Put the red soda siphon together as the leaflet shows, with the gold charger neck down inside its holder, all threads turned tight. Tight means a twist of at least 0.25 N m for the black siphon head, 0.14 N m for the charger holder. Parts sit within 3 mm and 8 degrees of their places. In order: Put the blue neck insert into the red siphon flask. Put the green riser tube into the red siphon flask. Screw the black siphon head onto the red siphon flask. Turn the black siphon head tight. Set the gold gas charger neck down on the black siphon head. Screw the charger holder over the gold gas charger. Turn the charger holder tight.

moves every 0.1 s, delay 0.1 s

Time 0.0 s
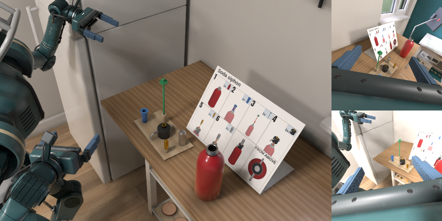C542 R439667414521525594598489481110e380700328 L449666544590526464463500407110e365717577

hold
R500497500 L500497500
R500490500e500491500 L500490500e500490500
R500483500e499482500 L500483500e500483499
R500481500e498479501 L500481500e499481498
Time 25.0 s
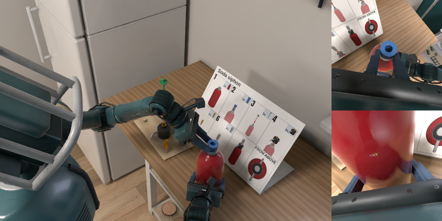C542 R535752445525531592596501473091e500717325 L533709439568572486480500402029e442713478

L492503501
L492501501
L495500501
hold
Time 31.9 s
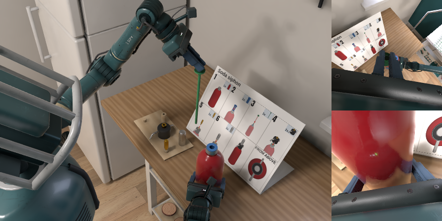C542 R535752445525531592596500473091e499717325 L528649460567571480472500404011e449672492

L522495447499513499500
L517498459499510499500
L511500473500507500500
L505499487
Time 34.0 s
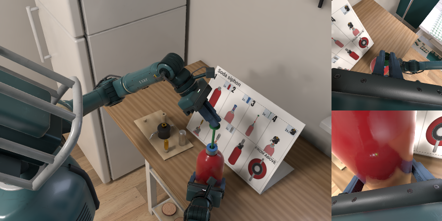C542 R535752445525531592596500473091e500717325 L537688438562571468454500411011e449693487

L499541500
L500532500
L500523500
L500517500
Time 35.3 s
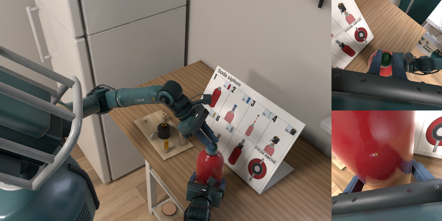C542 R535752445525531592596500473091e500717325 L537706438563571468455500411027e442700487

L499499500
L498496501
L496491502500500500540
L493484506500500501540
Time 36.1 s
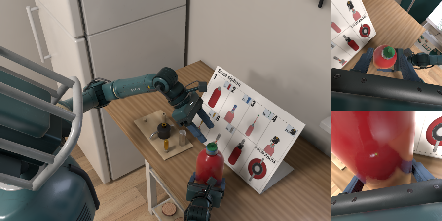C542 R535752445525531592596501473091e500717325 L531699445559575470459495409064e440695490

L475521548497486518500
L475532547498484519500
L476538545499484518500
L477541544499483518500
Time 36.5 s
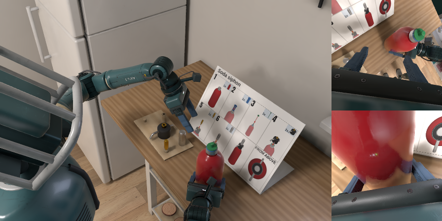C542 R535752445525531592596500473091e500717325 L521709465544587478482484403082e430690494

L477542544500483517500
L477542543501483516500
L477542543502483516500
L477541544503482516500
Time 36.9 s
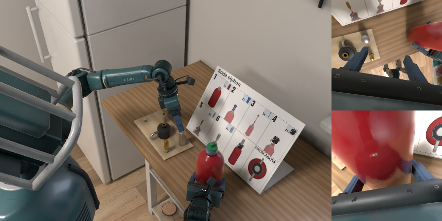C542 R535752445525531592596500473091e500717325 L510729486524596487514484402082e422689496

L477540543504482515500
L478539541505483513500
L479536538505484512500
L484527529504487510500
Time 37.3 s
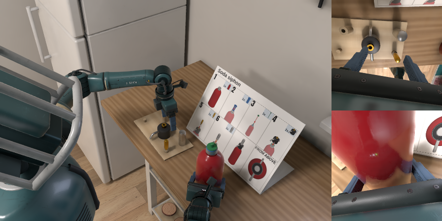C542 R535752445525531592596500473091e500717325 L500745503506600497541495409082e422690495

L490517519503492506500
L496508509502496503500
hold
L500500500
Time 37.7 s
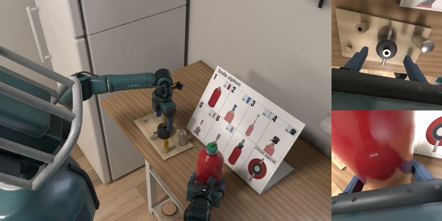C542 R535752445525531592596500473091e500717325 L497750508500600500548500412082e423691495

hold
L500500500500500500490
L501503500
L500507500
L500513500
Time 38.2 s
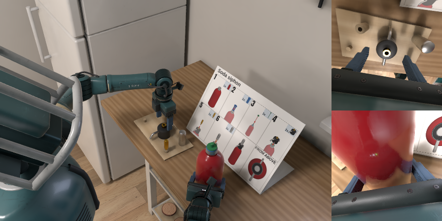C542 R535752445525531592596500473091e500717325 L498750509500600500548500412073e424692495

L499518500
L499520500
L500519500
L500515500
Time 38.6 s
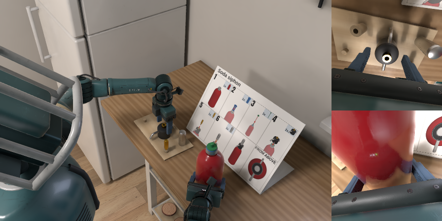C542 R535752445525531592596500474091e500717325 L497758509499600500548500412072e424695494

L500510499
L500505500
L500502500
hold
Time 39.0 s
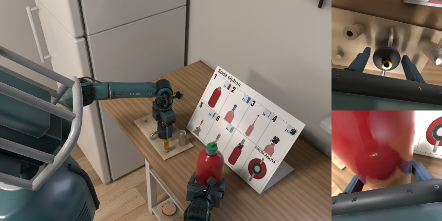C542 R535752445525531592596500474091e500717325 L497762508499600500548500412072e424696493

L500499500500500500472
hold
hold
hold
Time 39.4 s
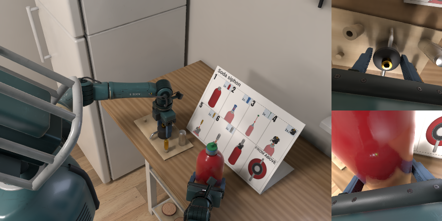C542 R535752445525531592596500473091e500717325 L497762508499600500548500412056e424696493

hold
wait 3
L500495500
L500489500
L500476499500497499500
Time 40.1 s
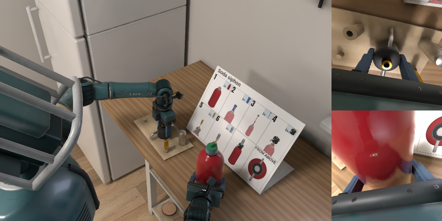C542 R535752445525531592596500474091e500717325 L497761508499600500548500412056e424696493

L500464498500494500500
L502452497500489500500
L503444496499485500500
L502440495499482500500
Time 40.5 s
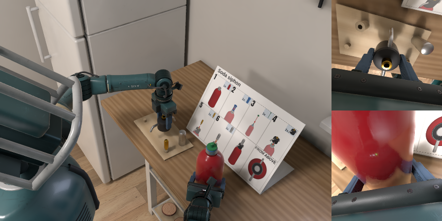C542 R535752445525531592596500473091e500717325 L498747508500600500556500417056e423691495

L502439495500481501500
L503439494499481501500
L504439494499481500500e512476504
L504440492499480500500e511467505
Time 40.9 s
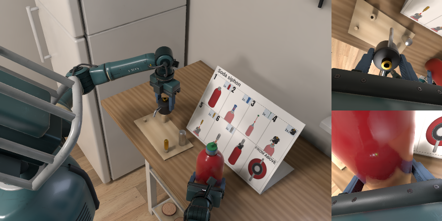C542 R535752445525531592596500473091e500717325 L499722506500600500576500435056e426685497

L505441490499479500500e514467503
L510446484499479500500e518470500
L514452479499479500500e521469498
Re500498501 L520458470500478500500e523467495
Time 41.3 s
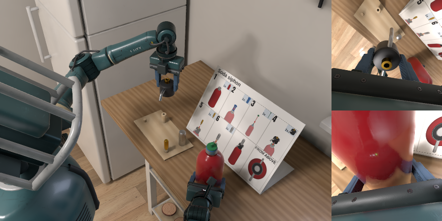C542 R535752445525531592596500473091e499717325 L502694500500600499593500464056e434668498

L526464462500476500500e528468491
L530475455499476501500e529470488
L533484452499477500500e530470485
L534491450499479500500e529469482
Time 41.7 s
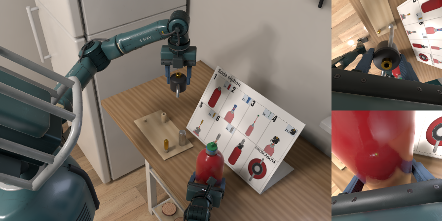C542 R535752445525531592596501473091e500717325 L514681484500600499600500498056e446655493

L534496449499480500500e530471479
L535500449500479500500e532480476
L535503448500478500500
L534508449499478500500
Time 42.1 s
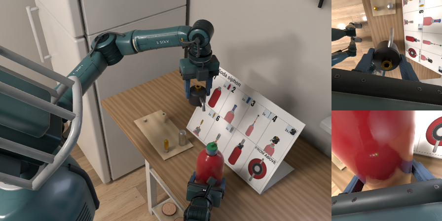C542 R535752445525531592596500473091e499717325 L528680462500600500596500528056e461646482

L534513451499478500500
L530521456500479500500
L526528461500481500500
L518527473499486500500
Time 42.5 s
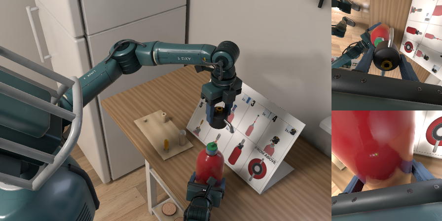C542 R535752445525531592596500473091e499717325 L541687442500600500582500557056e474647470

L511521484499491499500
L505511494500495499500
hold
L500500500
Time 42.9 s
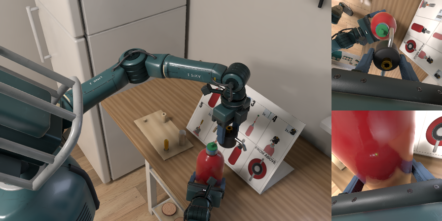C542 R535752445525531592596500473091e500717325 L546694436501600500575500566056e477650467

hold
L499500500
L496500501
L492501503
L486503505
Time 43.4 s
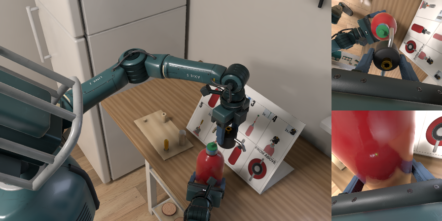C542 R535752445525531592596501473091e500717325 L545695436501600500575500566056e477650468

L480506507500500501500
L479509507
L482511506
L489513503
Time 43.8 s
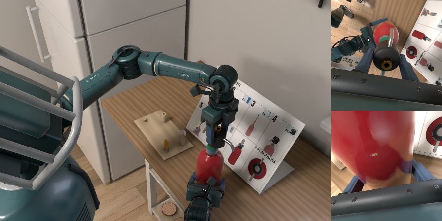C542 R535752445525531592596500473091e500717325 L537698439500600500575500566056e471651475

L494514502
L498514500
L499512500
L500510500
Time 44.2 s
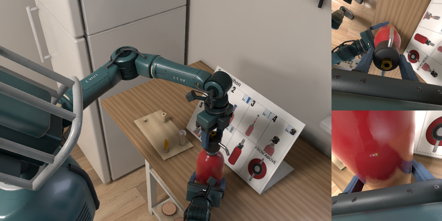C542 R535752445525531592596501473091e500717325 L535704440500600500575500566056e469654478

L500508500
L500507500
L500504500
hold
